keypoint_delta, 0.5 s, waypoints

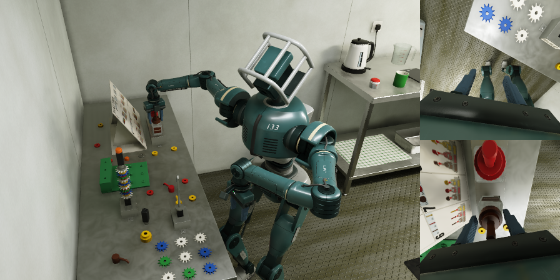R -308 1019 1723, 0 100 2, 88 -1 47, 57. L 106 967 955, -1 100 0, -49 0 87, 60. Base. Camera 1157, 0 56 83, 100 0 0

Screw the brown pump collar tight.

R501500501514500508485500491 B500500500
